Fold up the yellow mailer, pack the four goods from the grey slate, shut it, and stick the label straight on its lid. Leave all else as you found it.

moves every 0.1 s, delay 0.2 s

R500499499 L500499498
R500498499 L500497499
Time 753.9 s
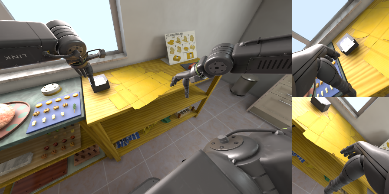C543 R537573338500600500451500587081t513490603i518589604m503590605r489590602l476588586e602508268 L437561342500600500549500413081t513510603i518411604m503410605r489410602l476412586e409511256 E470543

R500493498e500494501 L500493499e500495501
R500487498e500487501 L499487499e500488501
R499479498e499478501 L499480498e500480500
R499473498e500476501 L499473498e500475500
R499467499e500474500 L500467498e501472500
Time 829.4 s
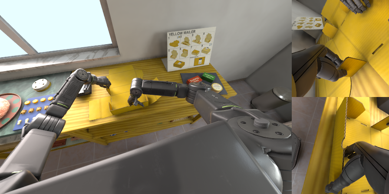C558 R483648325540591490413541525081t513494603i518589604m503588605r489590602l476588586e559594312 L427642360492596525404500471000t513468604i519457606m504457605r492466551l482467546e406591272 E483558

L502495493e490500492
L505492486501500500500e484502484
L506490480502500500500r500499498l500499498
L507491477503500501500
Rm500521495 L508493475505500501500
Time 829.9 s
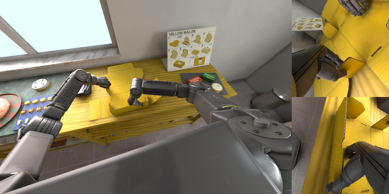C558 R483648325540591490412541525081t513493603i518589604m504587605r489590602l476588586e559594312 L428640356492596526404500471000t512468604i519457606m504457605r492466549l482467544e402591267 E483558

L509495474507500502500
L509498474511500503500i499510496m500507497r499499499l500499499
Rt498501500m498522495 L509501475515500504500
L509504476518500505500
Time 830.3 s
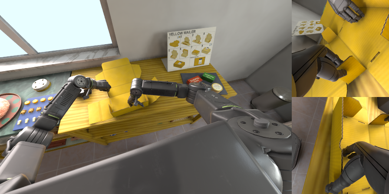C558 R483649324540591490412541524081t513493603i518589604m506587605r489590602l476588586e559594312 L430638349490594532404500471000t512468604i519456606m504457605r492465548l482466543e397593260 E483558

Rm495523495 L509508477519500506500
Rm494523495 L509511478520501506500
Rm493523495 L508514480520501506500
Rm495523495 L507517482520501506500m500505498r500499500
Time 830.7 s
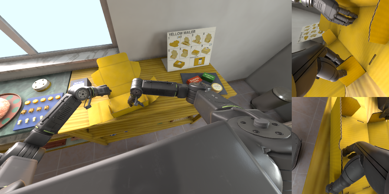C558 R483649325540591490412541524081t512493603i518589604m507587605r489590602l476588586e559594312 L432638343484584552405500470000t512468604i521457606m505458604r491465547l482465542e392597248 E483558

Rm494522494 L506519484520500507500
Rm493522494 L504521487520500507500
L503521490520500507500t503482493i496509496m500507496
Rm493521494 L501521494520500506500
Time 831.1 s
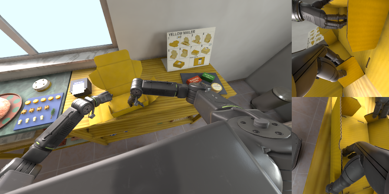C558 R482649325540591490412541524081t512493603i518589604m505588605r489590602l476588586e558594313 L434640338478567571404500471000t511468604i521457606m505458604r491464547l482465542e391601237 E483558

Rt499501500m493521495 L500520498518500506500
L498517501515500505500
Rm495518496 L498514502510500504500
Rt499500500 L498511502505500503500
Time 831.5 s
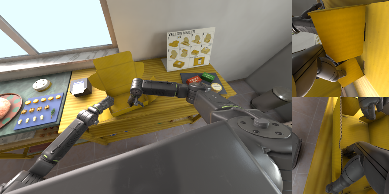C558 R482649325540591490412541524081t512493603i518589604m502591604r489590602l476588586e558594313 L435643335475546585404501471000t511468604i520457606m507458604r491464547l482465542e395607227 E483558

Rm497517496 L498510503
hold
Rm498516497 L498510503500500500500
hold
Rt500501500m499515497
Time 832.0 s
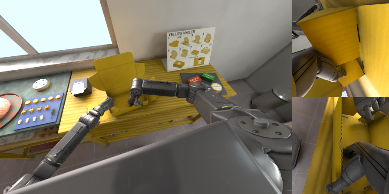C558 R482649325539591490412541524081t512493603i518589604m502591604r489590602l476588586e558594313 L435644335474539588404500471000t511468604i520457606m507458604r491464547l482465542e397609224 E483558

Rm499515498
hold
Rm499514498
hold
Rm500514498
hold
Rm500513498
hold
hold
hold
Rt500499500m500513499
hold
Rm501512499
Rt499501500
hold
Rt499501500
hold
hold
hold
Rm500512498
hold
hold
Rm500511498
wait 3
Rt498500500
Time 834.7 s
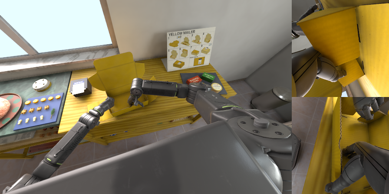C558 R482649325539591490412541525081t513493603i518589604m503591604r489590602l476588586e559594313 L435644335474539588404501471000t511468604i520457606m507458604r491464547l482465542e397609224 E483558

Rm501510499
hold
Rm501510500
hold
hold
Rm501510500
hold
Rm501510500
hold
hold
hold
Rm501509499
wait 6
Rm500509500
hold
Rm500508500
hold
L499511502497500500500
Rt498501500 L499513500494500498500
Rm501508501 L500515499491500497500
L500516498490500496500
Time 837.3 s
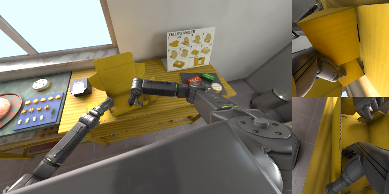C558 R482649325539591490412540525081t513493603i518589604m503590605r489590602l476588586e559594313 L435644335474540588404501471000t511468604i520457606m507458604r491464547l482465542e397609224 E483558

R504508500e495497503 L500515499491500497500
R504501500e496490508
R505495496e499484511
R506490492497498496500m501506499e502480513 L498511502
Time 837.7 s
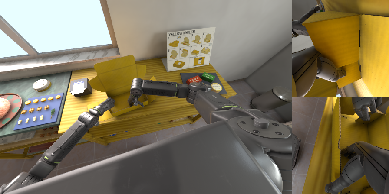C558 R482648325539591490412540525081t514493603i518589604m503591606r489590602l476588586e559593314 L436646333476550583404502471000t511468604i520457606m507458603r491464547l482465542e395607226 E483558

R505481490499495499500t499499500m501503499e506474514
R504470491500491503500t501496501m500495500e510467516
R503467495500490505500m500493500e511464516
R502470497500490505500m499493500e510466514
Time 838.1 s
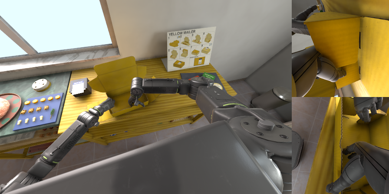C558 R484645322542590490413543523081t511494603i518589604m504598605r489590602l476588586e560588316 L436646332476551583404502471000t511467604i520457606m507458603r491464547l482465542e395607225 E483558

R501480499500493504500e507476509
hold
hold
hold
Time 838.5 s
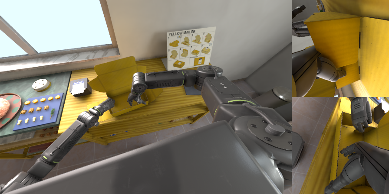C558 R485635321537593495408538513081t512490603i518589604m503590606r489590602l476588586e564577321 L436646332476551583404502471000t511467604i520457606m507458603r491464547l482465542e395607225 E483558

hold
R500490501500500502500t500508501i499496501m500496500r500495500l500497502e504491502
R502479501500500505500t500513501i499491501m500490500r500490500l500493504e511485502
R511472503501500508500t500515501i500488501m500489500r500487500l500491504
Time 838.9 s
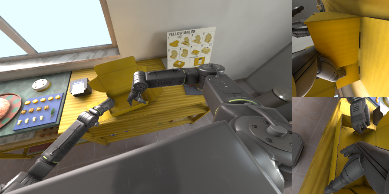C558 R485633321536593496408537512081t513491604i518588605m503589605r489589602l476587586e564575321 L436646332476551583404502471000t511467604i520457606m507458603r491464547l482465542e395607225 E483558

R524474506501500511500t500512500m500489500r500487500l501490504
R541482511501499514500t500511500i500492499m500489500r500487500l501491503
R556489515501499516500t500505500i500490500m500488500r500494500l500491502
R565495517501499517500t500504500i500500499m500499500r500497500l500496501
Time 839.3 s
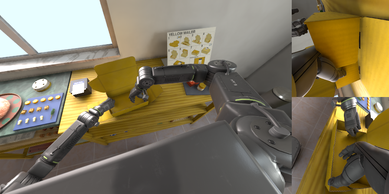C558 R491625322525597497404525512055t513508605i518575606m503575606r489573602l477576591e576570319 L436646332476551583404502471000t511467604i520457606m507458603r491464547l482465542e395607225 E483558

R568497519502499517500t500509499i500498500m500499499r500498500l500496500
R567500521502499515500t500502500i500497500m500497500r500497500
R565501525502499514500t500503500i500496500m500496500
R563504529501499512500t501508499i500492500m500494500
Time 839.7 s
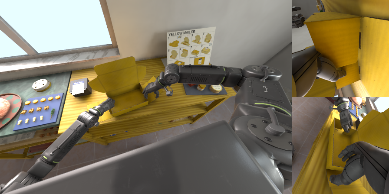C558 R512623328506600499401506511043t513515604i518571605m503571605r489569602l477570592e601565303 L436646332476551583404502471000t511468604i520457606m507458603r491464547l482465542e394607225 E483558

R561506532501499510500t500498500i500499500m501500500
R559509535501499508500i500499500m500499500
R556511537501500507500
R546514541501500508500
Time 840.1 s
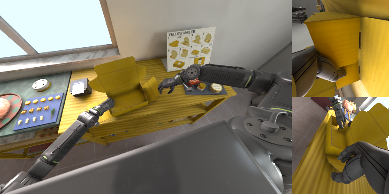C558 R531625336494600501401494510036t513517604i518566605m503567605r489568602l477569592e610560293 L436646333476551583404502471000t511468604i520457606m507458603r491464547l482465542e394607225 E483558

R532517543501500510500
R507522545501500513500e481523522
R484527544502500516500
R466530536502500516500
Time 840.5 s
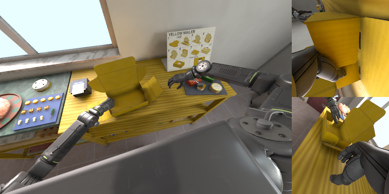C558 R546629350483599501402483510041t512513604i518566605m503566605r489568602l477569592e611561291 L436646333476551583404502471000t511468604i520457606m507458603r491464547l482465542e394607225 E483558

R458531525502500514500
R460528510502500510500
R467524500501500506500
R479516496
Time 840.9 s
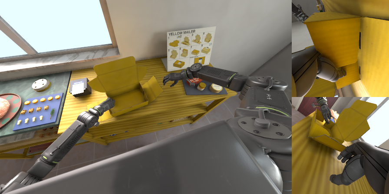C558 R536638361466594503407466510041t512513604i518566605m503566605r489568602l477569592e601572299 L436645332476551583404502471000t511467604i520457606m507458603r491464547l482465542e394607225 E483558

R489508497e496510498
R495502499e499505497
hold
hold
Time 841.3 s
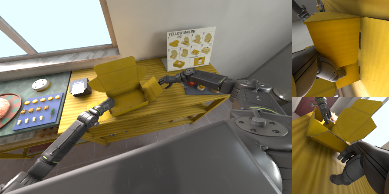C558 R530643360462593504408462510041t512513604i518566605m503566605r489568602l477569592e597579301 L436646332476551583404502471000t511467604i520457606m507458603r491464547l482465542e395607225 E483558

hold
R491494497500499501500
R484487494500498501500
R476481491500497501500
R471479489500496500500
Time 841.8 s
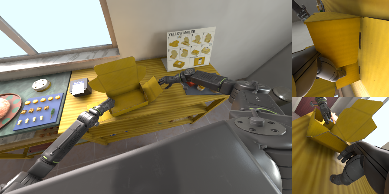C558 R529643360462592504408462509041t512513604i518566605m503566605r489568602l477569592e597579301 L436646332476551583404502471000t511467604i520457606m507458603r491464547l482465542e394607225 E483558

R467479488500495500500
R465481487500494499500
R464482488500493499500e492493511
R463484488500493499500e490493513
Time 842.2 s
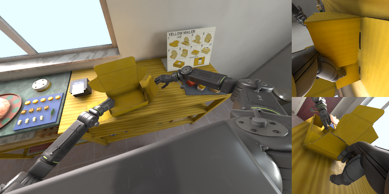C558 R520636356461592502408461506041t512513604i518566605m503566605r489568602l477569592e597577301 L436646332476551583404502471000t511467604i520457606m507458603r491464547l482465542e394607225 E483558

R462489488500491501500m501501500
R461496488500490503500
R462503488499488506500
R463509489499487507500
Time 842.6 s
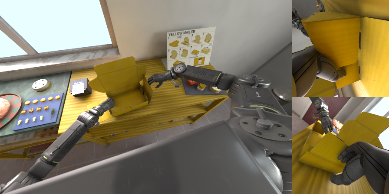C558 R509631352462592499408462498041t512513604i518566605m503566605r489568602l477569592e594575305 L436646332476551583404502471000t511467604i520457606m507458603r491464547l482465542e395607225 E483558

R467516492499484506500i500501500
R473523495499483503500m499500500
R481525498500483501500i500505501
R488524500500486500500i501506501
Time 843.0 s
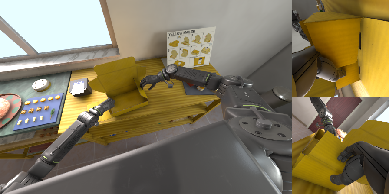C558 R496633348456589491412455482039t512513604i517562605m504567605r489568602l477569592e582583310 L436646332476551582404502471000t511468604i520456606m507458603r491464547l482465542e394607225 E483558

R494517501i501505501
Ri500501500
Ri500499500
Rm501499501
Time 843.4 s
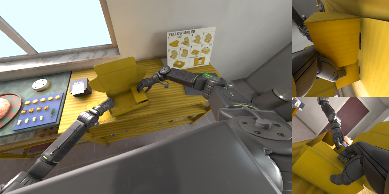C558 R492639348456589485417454470043t512512604i518568606m503567605r489568602l477569592e574586312 L436646332476551583404502471000t511467604i520456606m507458603r491464547l482465542e395607225 E483558

R499503501500500499500
hold
Ri500498499
R499505501500500498500t500505500i500500499m500500501r500495500l500496500
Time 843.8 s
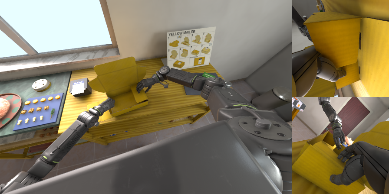C558 R492640348456589485417454470043t512512604i518568606m503568605r489568602l477569592e574586312 L436646333476551583404502471000t511467604i520456606m507458603r491464547l482465542e395607225 E483558

R497510501501500497500m499500500
R496512502502500495500r500495500l500496500
R496512502502500494500t500504500r500495500l500496500e495496504
R497511501502500493500t500507499i499496500m500498500r500499500l500498500
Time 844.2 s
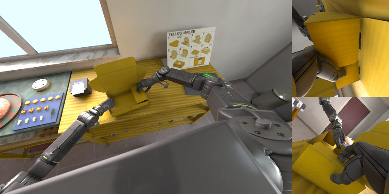C558 R491641348458589485416455469039t513516604i518567605m503568605r489564602l477566592e573587313 L436646333476551583404502471000t511468604i520456606m507458603r491464547l482465542e394607225 E483558

R498511501502500492500t500506499
R498512501502500492500r500499500
R498512501502499493500t500503500i500498500
R497512500502499493500
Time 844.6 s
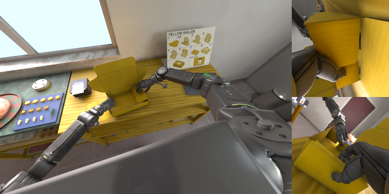C558 R491643348463592487414461468034t513519604i517565605m503566605r489563602l477563592e572585314 L435646333476551583404502471000t511468604i520456606m507458603r491464547l482465542e394607225 E483558

R497512500502499493500
R497513500502500492500
R497514500502500492500t500501501
R497514499502500492500t500501500i500499500
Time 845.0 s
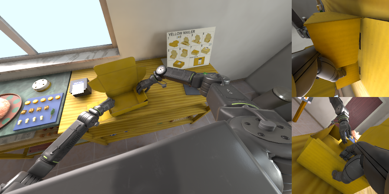C558 R492644349470595490411469466029t514523603i517564605m503565605r490562601l477563592e571583315 L435646333476551583404502471000t511468604i520456606m507458603r491464547l482465542e394607225 E483558

R497515499502500493500t500502500i500498500m500499499
R497515499502499493500t500502500r500500501
R497515499502499493500t500503501i500498500
R497515499502499493500t500503501i500498500m500499500
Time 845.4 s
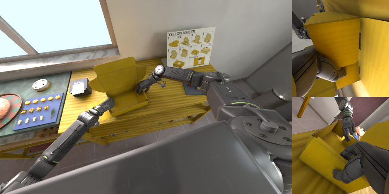C558 R492645349478597493409477465026t514525602i517563605m503565605r490561601l477563592e571581317 L435646333476551583404502471000t511468604i520456606m507458603r491464547l482465542e394607226 E483558

R497515499501500493500t500504501i500498500r500499500
R498513500501500493500t500507499i500495500m500496500l500498500
R498513500502500494500t500508499i500495500
R498514500502499494500t500508499i500495500m500496500r500499500
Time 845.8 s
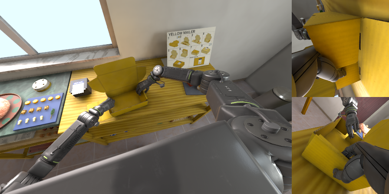C558 R492647349486599495408485464022t514527601i517560604m503564604r490561602l477563592e569580318 L435646333476550583404502471000t511468604i520456606m507458603r491464547l482465542e394607225 E483558

R498514499502499494500t501509499i500494499m500496500l500499500
Rt501510498i500495499r500499500l500498500
R499510500499500500500t501511498i500493499m500497500r500499500l500497500
R500509500497500505500t501512497m500497499r500498500
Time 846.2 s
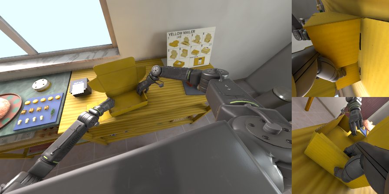C558 R493648349492600497407491463015t514531600i518557604m503560604r490560601l477561592e569579319 L435646333476550583404502471000t511468604i520456606m507458603r491464547l482465542e394607225 E483558

R501508500496500508500i500492499
R501507500496500509500t501513496i500491498r500498500
R502506501496500509500t501513496
R501505501496500509500t501514495i499490497m500496498r500498500e501509495
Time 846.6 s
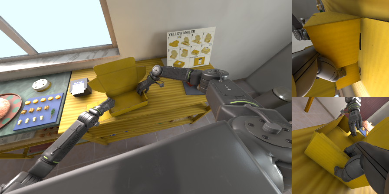C558 R493647349487599495408486463013t514532600i518557605m503559604r490559602l477559592e570581317 L435646333476550583404502471000t511468604i520456606m507458603r491464547l482465542e395607225 E483558

R501504501496500509500r500497500e500508496
R500504500497500507500t501513495i499489497
Rt502515494i500486496m501493499r500496499l500496500
Rt502516494r500495499l500497500
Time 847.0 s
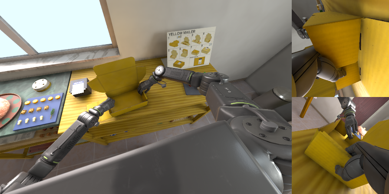C558 R494647349478597491410476464008t514536599i517556604m503557604r490557602l477559592e570583316 L435646333476550583404502471000t511468604i520456606m507458603r491464547l482465542e395607225 E483558

Rt502516493i500486496
Rt502518491i499486495m500495498l500496499
Rt502519490m500494498
Rt502520490i499485495r500497499
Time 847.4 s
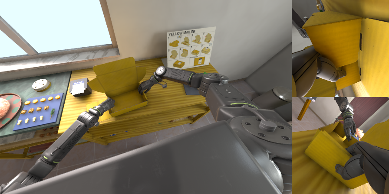C558 R494647349475596490411473463003t514538600i517553604m504554604r489555602l476556592e570583315 L435646333476550583404502471000t511468604i520456606m507458603r491464547l482465542e395607225 E483558

Rt503521489
Rt503522488i500484494r501496499l501497500
R498507499t503519489i500486494r501497499
R497511499500501499500t502515492i501488495m500496498
R497515498t501512495i501490497m500497499r500498500
R497518497500501498500t501510496i500491497l500498500
R497521496500501498500t501508497i499493497m500498499
R496524496t501507498i499493498 L498510501499500500500
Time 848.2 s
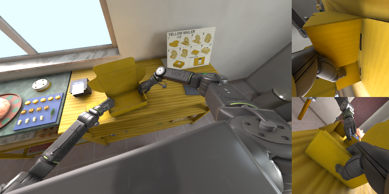C558 R494648349475596491411473464003t514538599i518553604m504554604r490555602l477557592e570584316 L435646333476550583404502471000t511468604i520456606m507458603r491464547l482465542e395607225 E483558

R496527496500501497500t501506499l500498500
R496529495t501505500i500494499m500498500
R498502503500500500500t500504501l501498500 L498502503500500500500
R498501504499500500500m500498500
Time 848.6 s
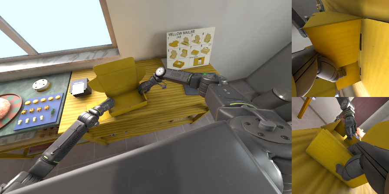C558 R493649350475597492411474464003t514539598i517554604m504555603r490555602l476558592e569584316 L435646333475550583404501471000t511468604i520456606m506458603r491464547l482465542e394607226 E483558

R498502504
hold
L500503499
Ri500494498l500499500
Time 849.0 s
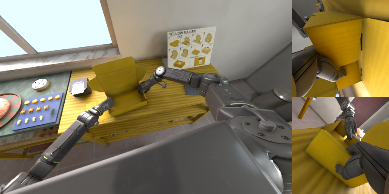C558 R494648349475597492411474463004t514538599i517555605m504555604r490555602l477558592e571584315 L435645333475550583404501471000t512468604i520456606m507458603r491464547l482465542e396607224 E483558

R500507496500502499500t500502500i500497500m500499500r500499500
R500509492500502497500t500499500i500501500m500501500r500501500l500501500
R500502490501502494500i500501500r500501500l500501500
R500491491502502491500t500497501i500502500m500502500r500502500l500502500
